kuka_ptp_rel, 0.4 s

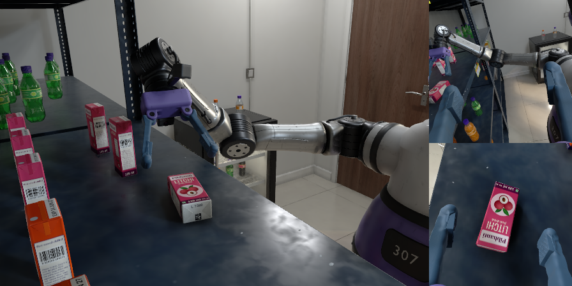R joints 92 23 -36 55 -85 104 -40, 613 -167 75, 12 72 -68, 99 -17 0, 100. L joints 69 34 0 119 -59 78 6, 308 160 189, -1 -100 -7, -100 0 4, 100. Torso joints 316. Camera 842 343 286, -48 -82 -33, -86 51 -3

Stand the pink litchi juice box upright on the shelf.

R: PTP_REL {A1 -6.91, A2 0.92, A3 0.33, A4 8.17, A5 -0.78, A6 -6.89, A7 3.98}
